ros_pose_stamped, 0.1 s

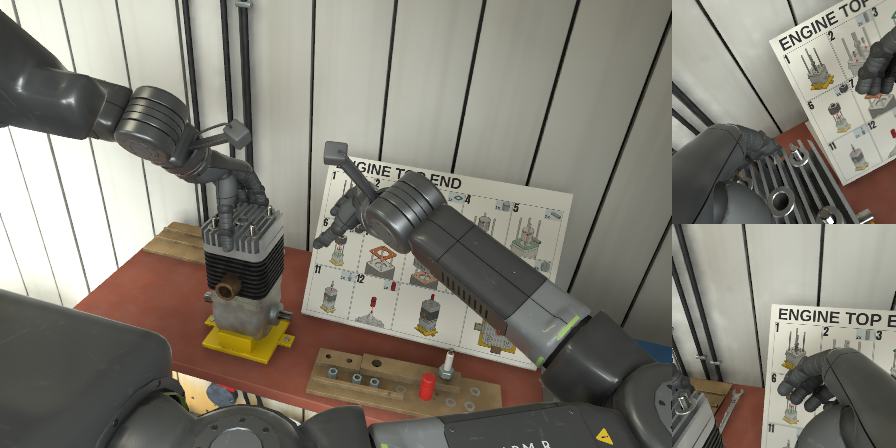R 512 -146 235, 16 63 -76, 99 -8 13, 60, tips 15 9 124, 21 84 125, 4 85 126, -13 84 122, -28 87 109. L 484 -19 226, 0 -24 -97, -100 2 -1, 96, tips 16 12 123, 21 -103 124, 4 -102 126, -13 -102 122, -29 -101 104. Base. Camera -108 -326 633, 82 23 -52, 30 -95 5
right_pose: {position: {x: 0.5118, y: -0.1461, z: 0.2353}, orientation: {x: -0.674, y: -0.652, z: -0.295, w: 0.185}}
right_gripper: {position: 0.0603}
right_thumb: {thumb_x: 0.0148, thumb_y: 0.0094, thumb_z: 0.1241}
right_index: {index_x: 0.0213, index_y: 0.0845, index_z: 0.1253}
right_middle: {middle_x: 0.0039, middle_y: 0.0849, middle_z: 0.1256}
right_ring: {ring_x: -0.0126, ring_y: 0.0844, ring_z: 0.1218}
right_little: {little_x: -0.0275, little_y: 0.0868, little_z: 0.1093}
left_pose: {position: {x: 0.4840, y: -0.0187, z: 0.2262}, orientation: {x: 0.696, y: -0.708, z: 0.087, w: 0.085}}
left_gripper: {position: 0.0960}
left_thumb: {thumb_x: 0.0157, thumb_y: 0.0121, thumb_z: 0.1230}
left_index: {index_x: 0.0207, index_y: -0.1032, index_z: 0.1245}
left_middle: {middle_x: 0.0039, middle_y: -0.1019, middle_z: 0.1261}
left_ring: {ring_x: -0.0132, ring_y: -0.1015, ring_z: 0.1218}
left_little: {little_x: -0.0285, little_y: -0.1006, little_z: 0.1044}
base: {forward: 0.0000, left: 0.0000, turn_left: 0.000}

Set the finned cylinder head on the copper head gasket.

right_pose: {position: {x: 0.5116, y: -0.1461, z: 0.2350}, orientation: {x: -0.674, y: -0.652, z: -0.294, w: 0.184}}
right_gripper: {position: 0.0605}
right_thumb: {thumb_x: 0.0149, thumb_y: 0.0094, thumb_z: 0.1241}
right_index: {index_x: 0.0215, index_y: 0.0844, index_z: 0.1253}
right_middle: {middle_x: 0.0039, middle_y: 0.0847, middle_z: 0.1256}
right_ring: {ring_x: -0.0126, ring_y: 0.0846, ring_z: 0.1218}
right_little: {little_x: -0.0271, little_y: 0.0872, little_z: 0.1095}
left_pose: {position: {x: 0.4840, y: -0.0187, z: 0.2250}, orientation: {x: 0.697, y: -0.707, z: 0.087, w: 0.087}}
left_gripper: {position: 0.0845}
left_thumb: {thumb_x: 0.0147, thumb_y: -0.0209, thumb_z: 0.1270}
left_index: {index_x: 0.0207, index_y: -0.0882, index_z: 0.1275}
left_middle: {middle_x: 0.0039, middle_y: -0.0899, middle_z: 0.1261}
left_ring: {ring_x: -0.0122, ring_y: -0.0956, ring_z: 0.1229}
left_little: {little_x: -0.0275, little_y: -0.0966, little_z: 0.1064}
base: {forward: -0.0001, left: -0.0001, turn_left: 0.000}
